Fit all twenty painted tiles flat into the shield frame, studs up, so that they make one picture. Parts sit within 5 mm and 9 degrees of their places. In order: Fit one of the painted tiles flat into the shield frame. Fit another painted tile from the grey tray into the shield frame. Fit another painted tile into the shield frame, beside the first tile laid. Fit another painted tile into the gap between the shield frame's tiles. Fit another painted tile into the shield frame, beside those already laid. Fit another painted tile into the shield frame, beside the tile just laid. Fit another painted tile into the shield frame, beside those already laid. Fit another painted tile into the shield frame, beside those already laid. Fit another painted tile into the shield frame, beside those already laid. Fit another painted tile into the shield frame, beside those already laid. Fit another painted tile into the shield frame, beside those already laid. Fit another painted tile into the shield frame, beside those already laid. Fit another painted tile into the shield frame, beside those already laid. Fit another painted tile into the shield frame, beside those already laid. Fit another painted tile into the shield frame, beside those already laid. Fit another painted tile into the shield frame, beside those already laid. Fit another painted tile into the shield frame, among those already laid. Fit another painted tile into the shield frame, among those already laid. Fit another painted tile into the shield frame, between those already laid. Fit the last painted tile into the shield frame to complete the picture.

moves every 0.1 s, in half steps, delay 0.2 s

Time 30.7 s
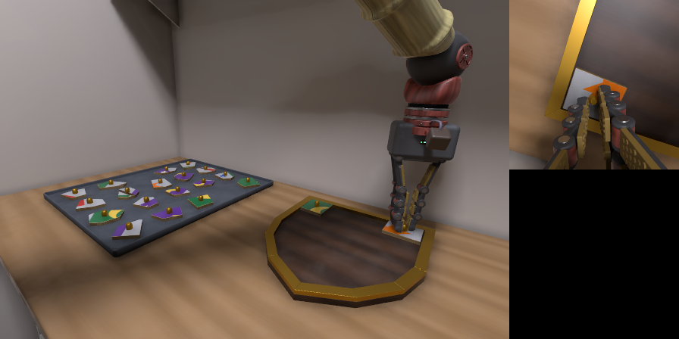C517 R569557360500600500404500528010e482443319

R496496499
hold
hold
R496492497
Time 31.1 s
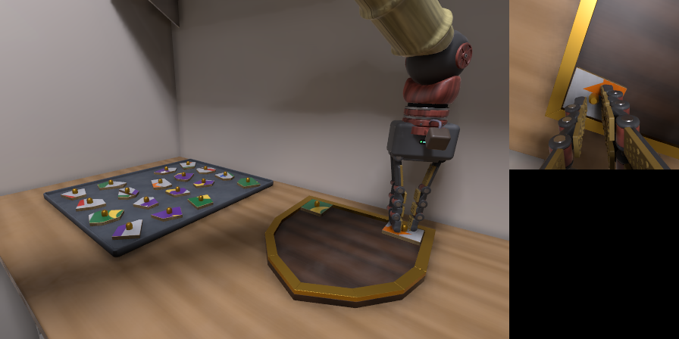C517 R569557360500600500404500528020e482442319

R496484497
R489468504
R477450516
R454444538500498500500
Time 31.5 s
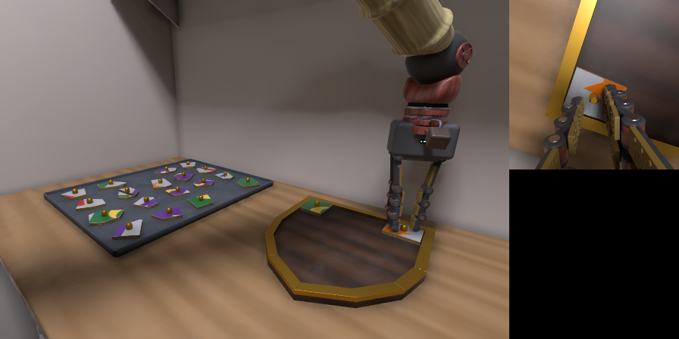C517 R569556360500600500404500528024e482440319

R425454561500494500500
R403472579500492500500
R393488587498492502500
R393494591500492502500
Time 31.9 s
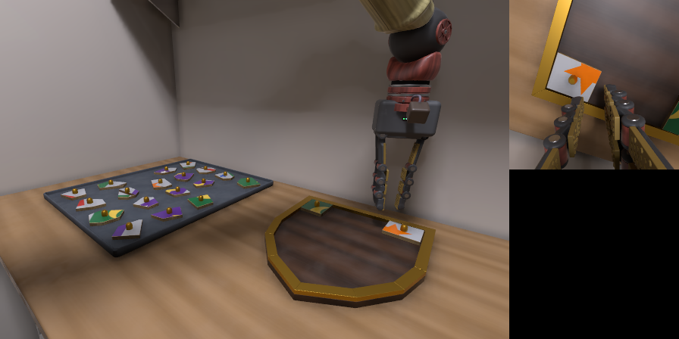C517 R559547370501600501403500525024e474427325

R393496591500492502500
R391496589500492500500
R391496591500490500500
R389496590502490502500
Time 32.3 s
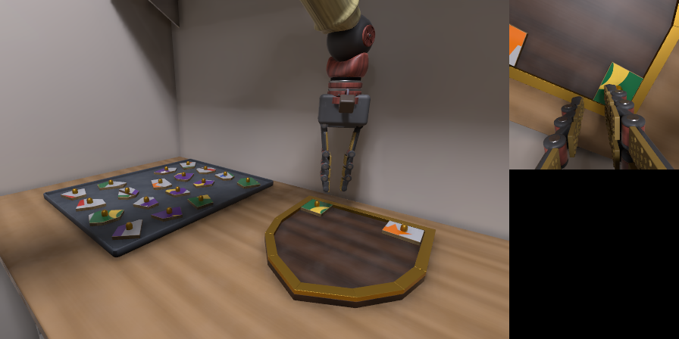C517 R537547388501600500402501520024e464420335

R391494591502492502500
R391496589500492502500
R393496591500492500500
R393496591502492500500
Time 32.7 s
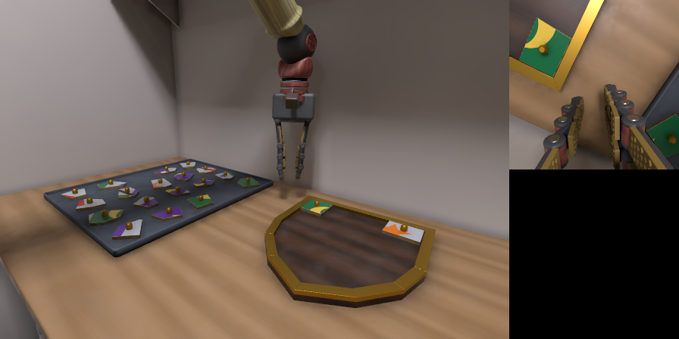C517 R518547405500600500401500514024e455417343

R391496591502492500500
R391496591502490502500
R391496591502490502500
R393496591502492500500
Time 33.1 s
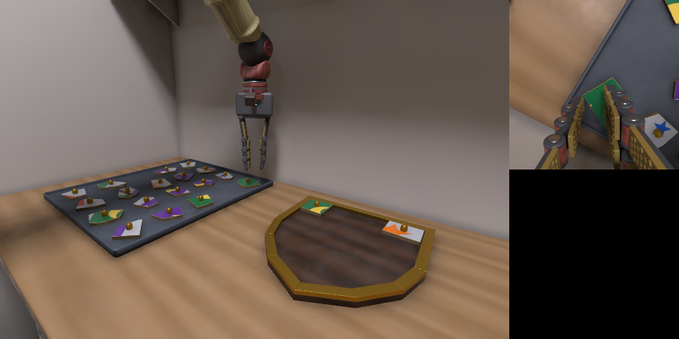C517 R494547426501600500400501508024e441418355

R393496591500492500500
R393496591500492500500
R393496591502492500500
R395500588502492500500
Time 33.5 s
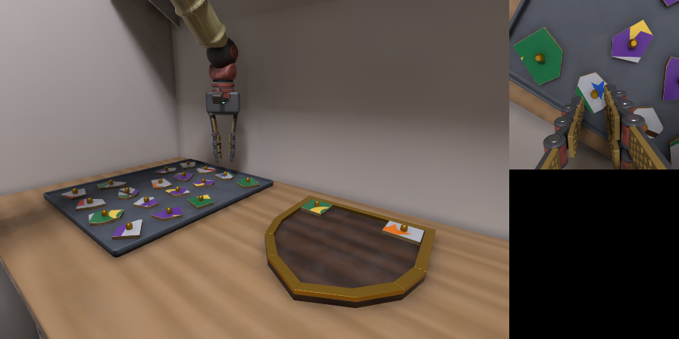C517 R472546445501600499400501502024e429422365

R400504586502492502500
R412512575502492502500
R430524558502494500500
R454526538502496500500
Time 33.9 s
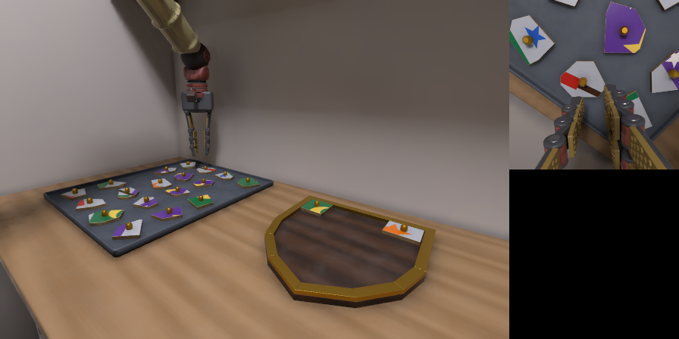C517 R451547463500600499400500496024e418432374

R474520517
R493508507
R498502498
hold
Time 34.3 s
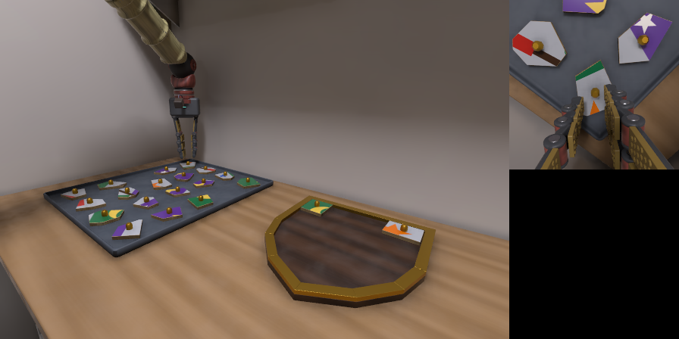C517 R442553471501600499400500494024e414440378

hold
hold
R498502498
R498508498
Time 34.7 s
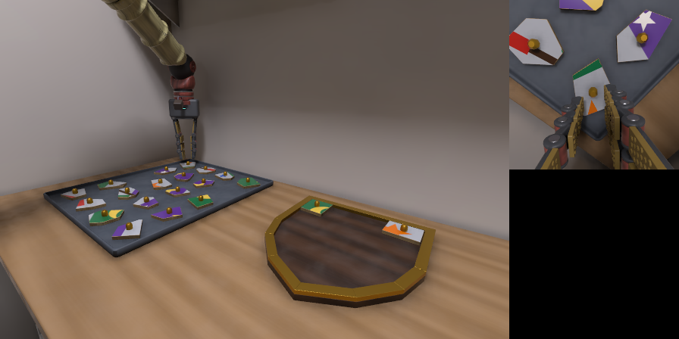C517 R442553471500600500400500494024e414440378

R498514498
R499516496
R499512496
R501508496502502500476
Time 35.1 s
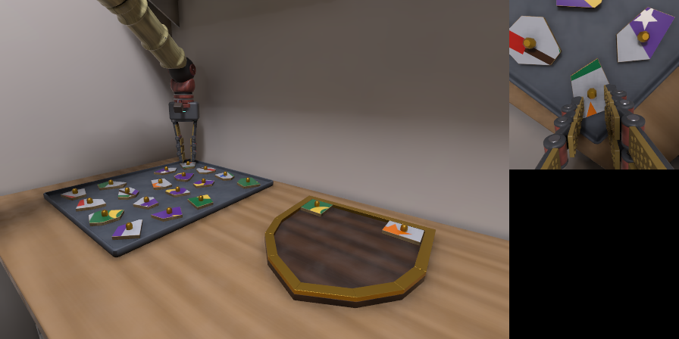C517 R441556471500600500400500494024e414442378

R501502496
R501498494500500500500
hold
hold
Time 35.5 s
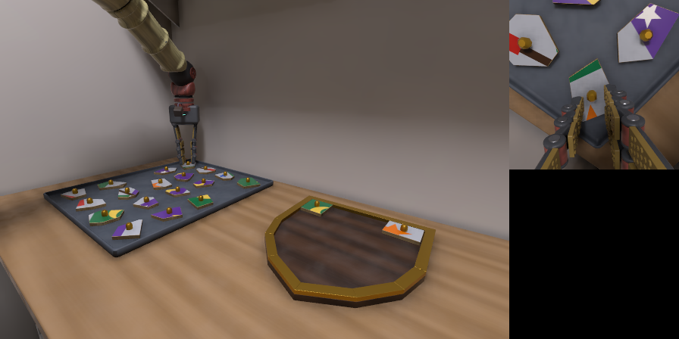C517 R441558471500600500400500494024e414443378

hold
hold
hold
hold
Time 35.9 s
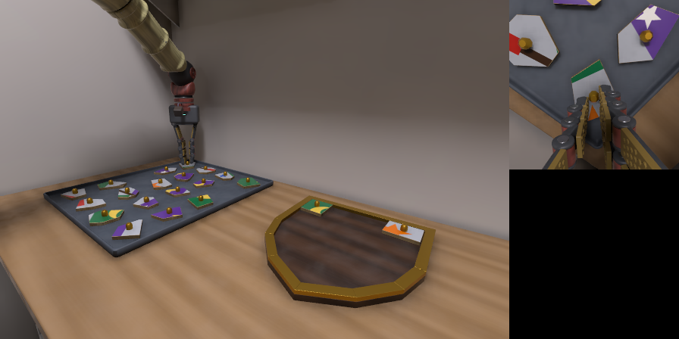C517 R441558471500600500400500494011e414443378

hold
hold
R499488496
R501478494500502500500
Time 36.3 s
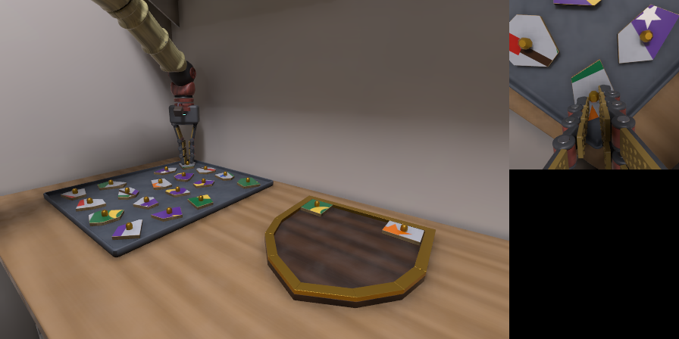C517 R441558471500600500400500494011e414443378

R516458483500510500500
R533446466500522500500
R562446443502540500500
R583462420500554502500
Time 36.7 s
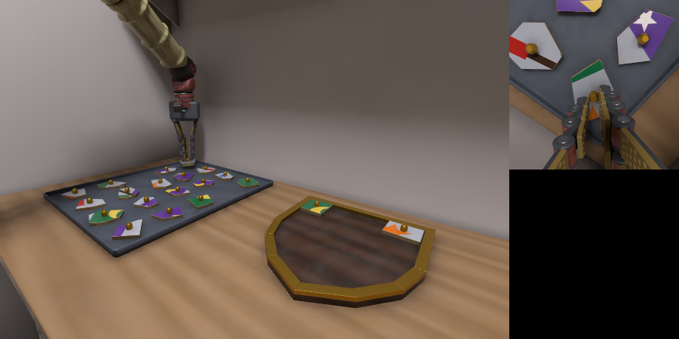C517 R444552469501600500400501501011e416436376

R600480407500564502500
R604490404498570500500
R605496402498572500500
R603498402498570500500
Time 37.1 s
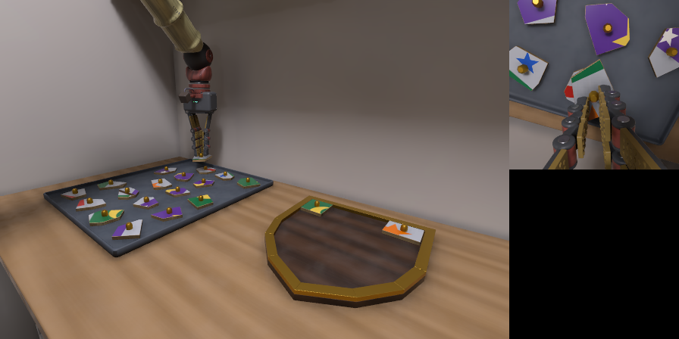C517 R463547452500600501410500543011e426423367

R605496402500570500500
R607496401498570500500
R607494401498572500500
R605496402498572500500
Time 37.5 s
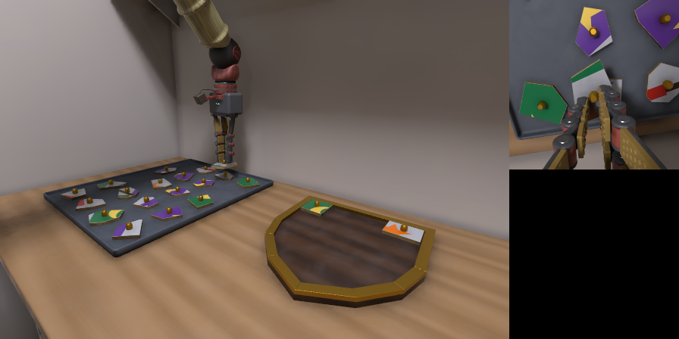C517 R484547433500600501441499581011e438418358

R604496404500570498500
R602498404498570498500
R602496404498570498500
R604494404498570500500
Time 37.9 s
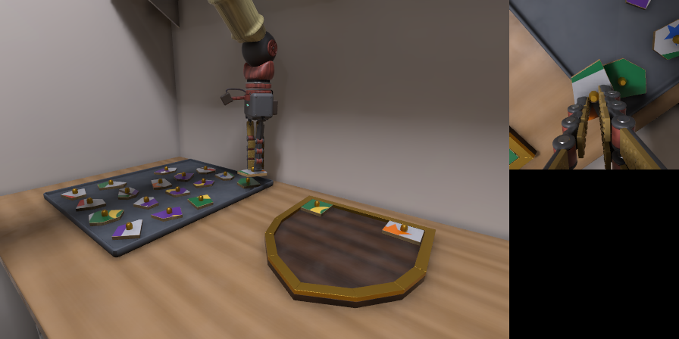C517 R506547413500600500488500599011e449416347

R604496404500570500500
R602496404500572498500
R600496403498572498500
R602496406498570498500
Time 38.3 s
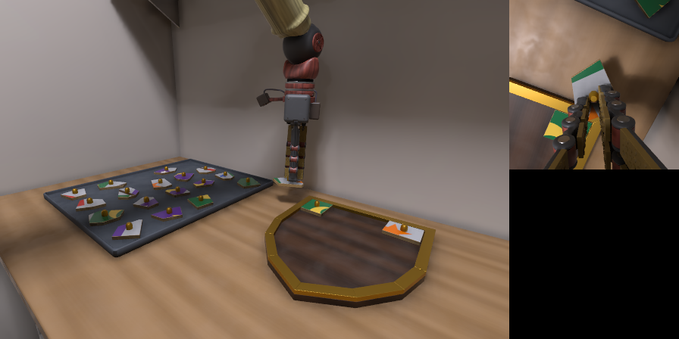C517 R528547394499600500537500593011e461418337

R600502407498568498500
R593506412498564498500
R577514427500554498500
R556524444500540498500
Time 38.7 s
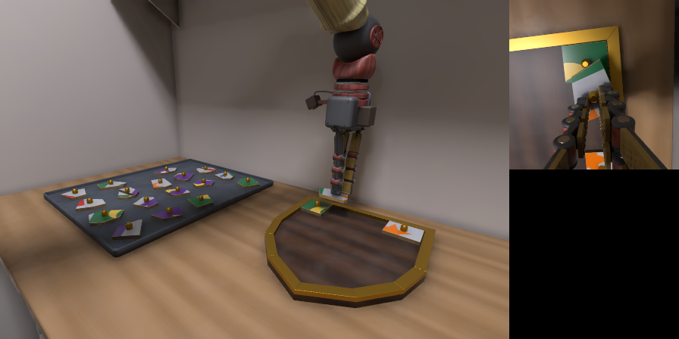C517 R549548375499600500576500565011e471424327

R533522468498524498500
R513514484498512498500
R503502496
hold
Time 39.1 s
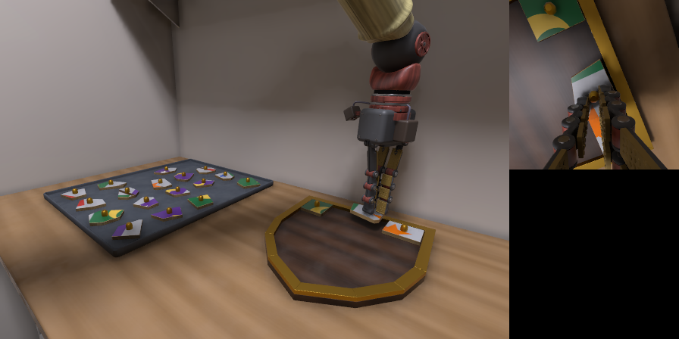C517 R558553367500600500588501548011e476431323

R496496497
hold
hold
hold
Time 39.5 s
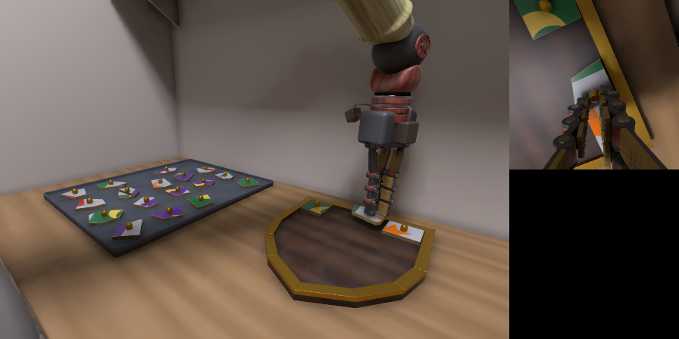C517 R558553367500600500588500548011e477431323

R498496500
R498498498
R498500498
R498504498500498500500
R498508500
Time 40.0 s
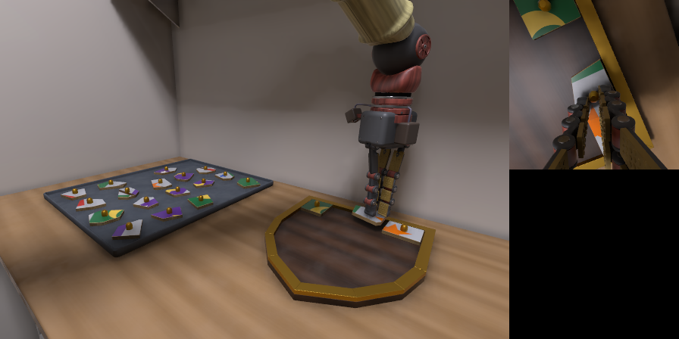C517 R558554367500600499588500548011e477432323

R496510499
R496506499
R498502498
R500500498
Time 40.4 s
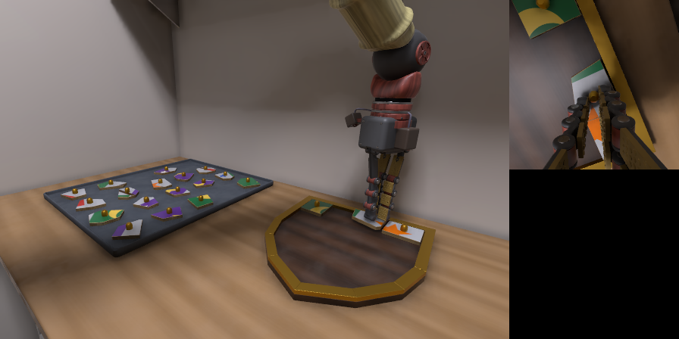C517 R558556367500600499587501549011e477434323

R500500498
R500500498
hold
hold
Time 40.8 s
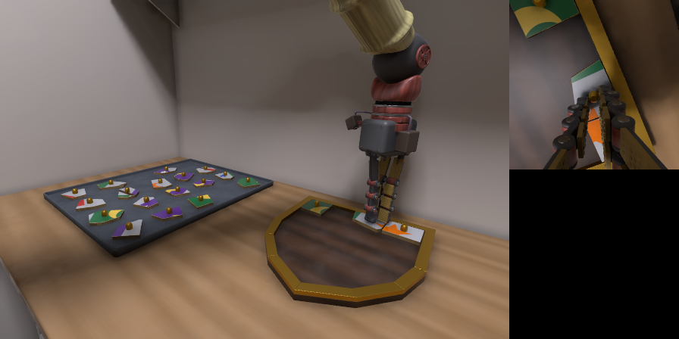C517 R559557367500600500587500549011e478435323

hold
R496498499500500500513
hold
Re506508503
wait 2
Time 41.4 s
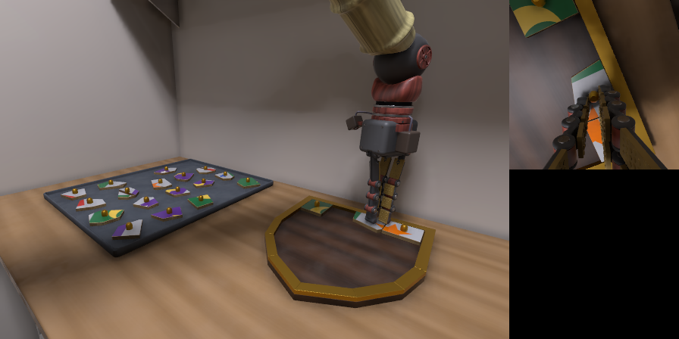C517 R559557367500600500587500549011e478435323

hold
hold
hold
R498492498
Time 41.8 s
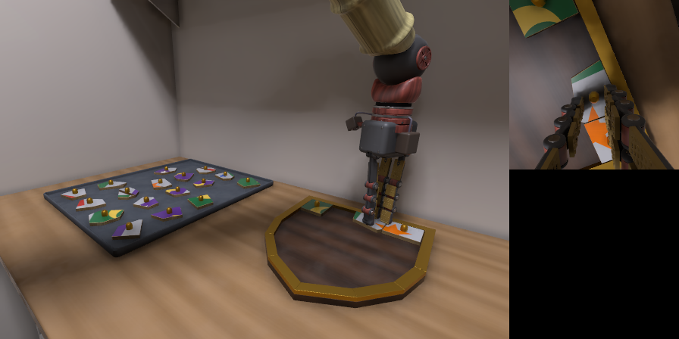C517 R559557367500600500587500549024e478434323

R498484498
R491470504
R481452513500498500500
R461448533500494500500
R436454555500492500500
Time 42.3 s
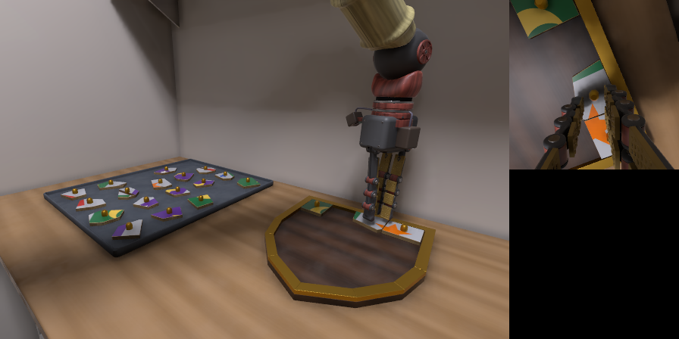C517 R558554367500600500587500549024e477433323

R414472575500490500500
R406486584500488500500
R406494586500486500500
R406498584500486502500
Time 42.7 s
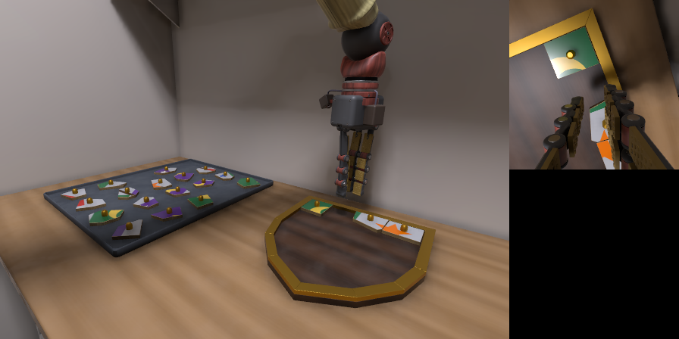C517 R543547382501600500584500555024e468421330

R406494584502488500500
R404496585502488500500
R404494585500488500500
R404496585500488502500
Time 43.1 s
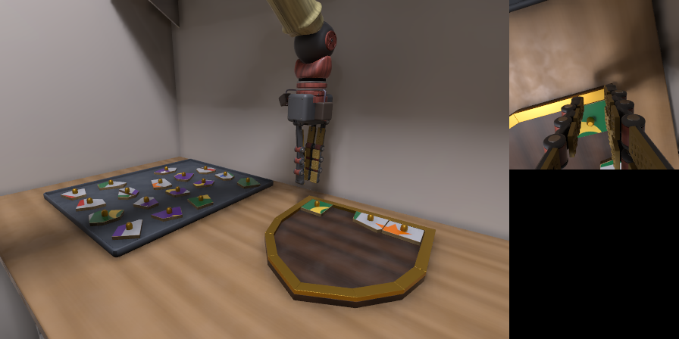C517 R524547399501600500578499562024e458417340

R406500584500488502500
R411504582502488500500
R421514572502488500500
R436524555502490500500
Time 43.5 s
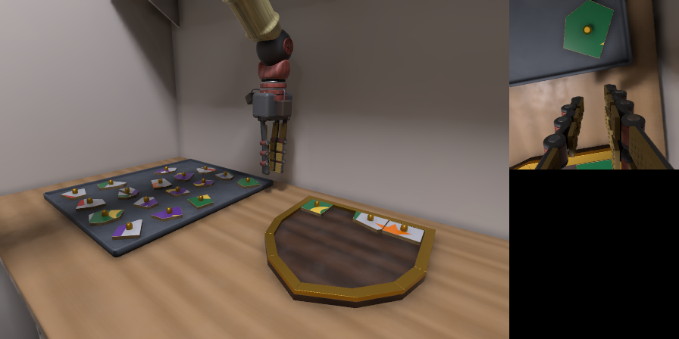C517 R506547417500600499573500569024e449418350

R456526536
R476518520502498500500
R491508506
hold
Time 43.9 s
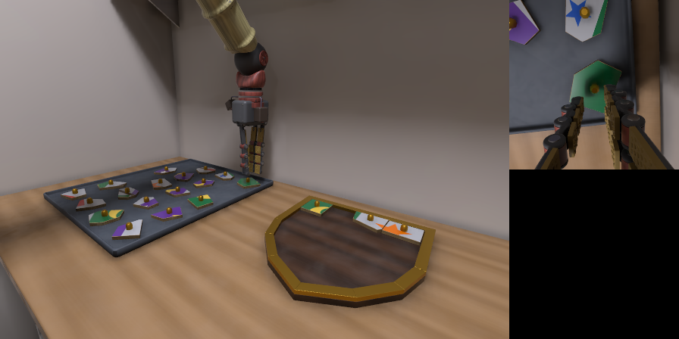C517 R496552426501600500569500572024e444422355

hold
hold
hold
hold
hold
